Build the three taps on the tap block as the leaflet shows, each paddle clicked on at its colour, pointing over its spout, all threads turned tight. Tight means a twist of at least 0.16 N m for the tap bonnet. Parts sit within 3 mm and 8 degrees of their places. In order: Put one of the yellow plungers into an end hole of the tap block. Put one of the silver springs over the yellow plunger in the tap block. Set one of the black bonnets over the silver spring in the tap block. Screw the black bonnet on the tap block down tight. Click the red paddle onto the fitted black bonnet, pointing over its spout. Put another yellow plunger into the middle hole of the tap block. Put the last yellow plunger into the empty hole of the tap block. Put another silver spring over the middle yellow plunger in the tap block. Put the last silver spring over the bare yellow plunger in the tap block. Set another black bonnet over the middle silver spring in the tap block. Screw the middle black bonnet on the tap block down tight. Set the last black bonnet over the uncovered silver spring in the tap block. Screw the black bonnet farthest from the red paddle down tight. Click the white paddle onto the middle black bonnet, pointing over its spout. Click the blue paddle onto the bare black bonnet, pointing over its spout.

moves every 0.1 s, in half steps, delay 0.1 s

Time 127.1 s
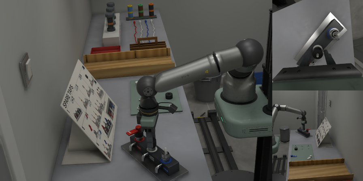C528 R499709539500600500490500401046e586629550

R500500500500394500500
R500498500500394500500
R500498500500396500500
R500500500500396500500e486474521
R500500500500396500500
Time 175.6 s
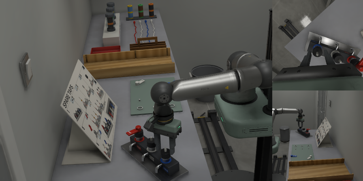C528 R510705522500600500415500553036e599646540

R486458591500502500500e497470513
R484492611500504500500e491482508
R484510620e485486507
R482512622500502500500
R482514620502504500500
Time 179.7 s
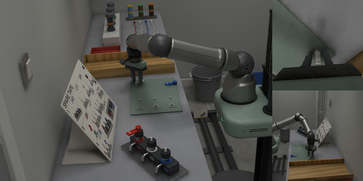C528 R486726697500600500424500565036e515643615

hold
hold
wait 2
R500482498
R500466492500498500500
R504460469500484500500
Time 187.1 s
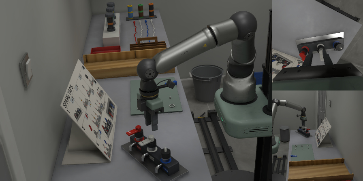C528 R500694545499600500544500410034e584611565

R526508605502580498500
R528516615502584498500e526492505
R528518617500584500500e522498499
R528518617502584500500e514500497
R528518617502584500500e503504495
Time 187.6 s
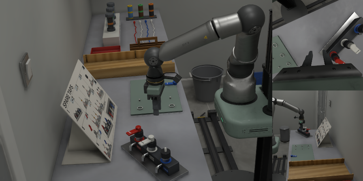C528 R508697576500600499467499405034e591606568

R528518617502584500500
R528518617502584500500
R526518617502582500500
R526518617502582500500
R526518617500584500500
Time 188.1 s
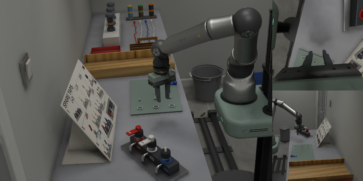C528 R515702609500600500409500459034e588608567

R528518617500584500500
R528518617502582500500
R528518617502582500500
R528518617500584500500
R528516617500584500500
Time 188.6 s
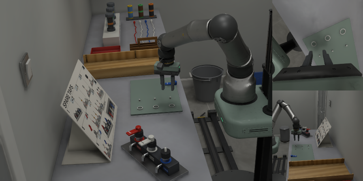C528 R523707642500600500408500539034e569613569

R526516617502582498500
R526518617502582498500
R526518615502582500500
R526518607502582500500e409538582
R524518595500578500500e420542580
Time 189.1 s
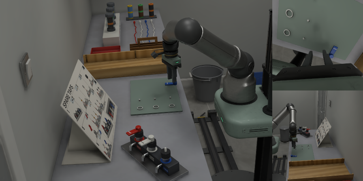C528 R530712674500600500465500594034e540620588

R518520578500560502500
R514522558502538502500
R509522533502518500500
R503520514
R501512504
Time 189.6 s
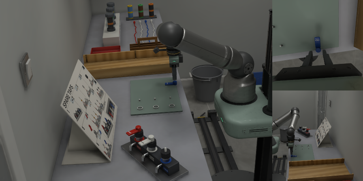C528 R534718690500600500506500600034e525628605

hold
hold
R500514502
R500528502
R500528500
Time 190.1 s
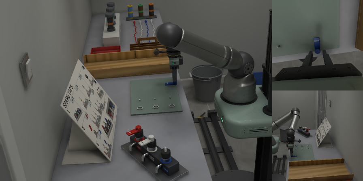C528 R534721691500600500505500600034e524629607

R500520500
R500512500
hold
hold
R500498500500500500466
hold
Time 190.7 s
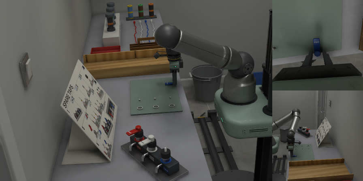C528 R534725691500600500505500600034e522631608

R500500500
hold
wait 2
R500482498
R498464490500498500500
R492458453500494500500e531482441
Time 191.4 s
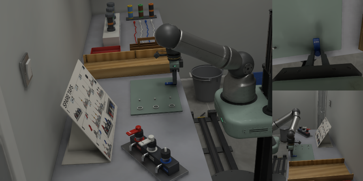C528 R534723691500600500505500600021e523630608

R488462413500490500500e549486400
R485470387500488500500e567490380
R484480381498488500500e577498380
R483484379498488498500
R483484379500486498500
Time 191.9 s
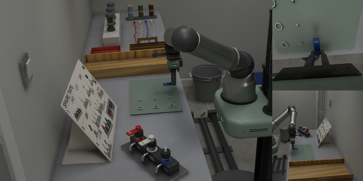C528 R531714667500600500496500600021e538627581

R483482377500486500500
R483482377498486500500
R483484377498486500500e606524427
R481484379500488500500e603530436
R481484377500488500500e600526451
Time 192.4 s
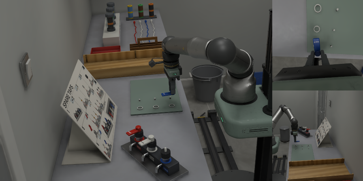C528 R526709633500600501483500599021e568631555

R481482377498486500500e593522465
R481482377498486500500e582522473
R481484379498486500500e571520479
R481484379498486500500
R481484377498488500500
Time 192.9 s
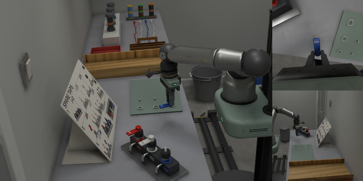C528 R522704599500600501471499596021e594639544

R481484377500488500500
R481482377500486500500e529514494
R481482377498486498500e517514494
R481484379498486498500
R479484380498486500500
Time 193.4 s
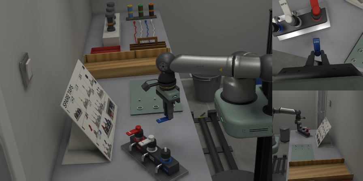C528 R517699564501600501459499591021e604643542

R479484380498488500500
R480484384498488500500
R482488391498486500500e476514495
R483496409498488500500
R486504431498494500500
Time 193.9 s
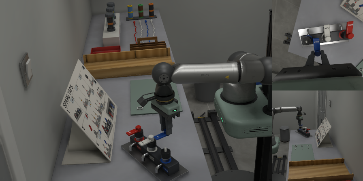C528 R513695531501600501447499585021e602645541

R490510459
R494516483498498500500
R497514495
R498508498
hold
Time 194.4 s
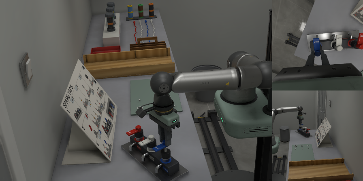C528 R511698521501600500444500583021e599648540

hold
hold
R498512500500504500500
R498522500500506500500
R500526500
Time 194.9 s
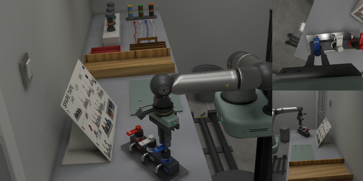C528 R510700521500600500446500584021e598648540

R500526502
R500526502
R500524500
R500530500
R500536500
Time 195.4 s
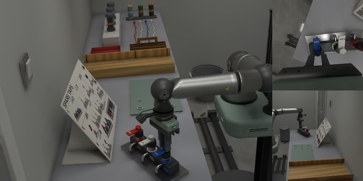C528 R510704521500600499447500585022e599650539

hold
hold
R500522500
R500512500
R500504500
R500498500
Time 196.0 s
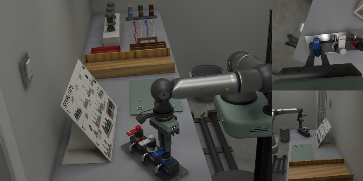C528 R510704521500600499447501585021e599650539

R500496500502500500500
hold
hold
R500500500500500500500
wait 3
R500500500500500500513
hold
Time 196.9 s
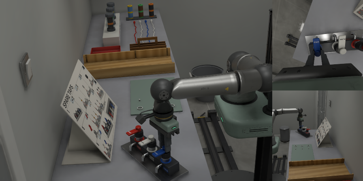C528 R510704521500600500447500585021e599650539

hold
hold
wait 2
R500486500
R500466502502500500526
R505444505
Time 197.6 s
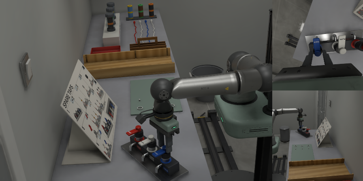C528 R510703521500600500447500585034e599649539

R511430512
R524432528
R535444540
R535458540
R527470533e528486508
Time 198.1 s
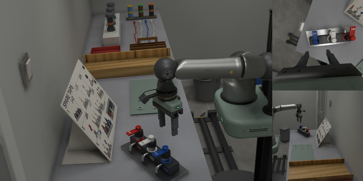C528 R515686527500600500447500585060e603640543

R519482523
R511490514
R506494507
R502498502
hold
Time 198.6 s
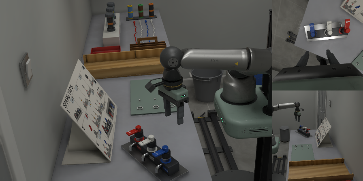C528 R520681533500600500447500585060e608637545

hold
hold
hold
hold
hold
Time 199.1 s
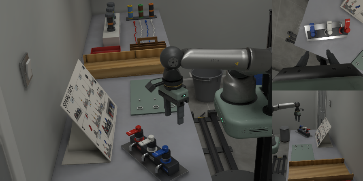C528 R520681532500600500447500585060e608637545

hold
hold
hold
hold
hold
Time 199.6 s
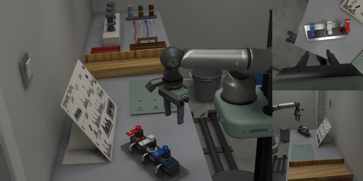C528 R520681532500600500447500585060e608637545

done
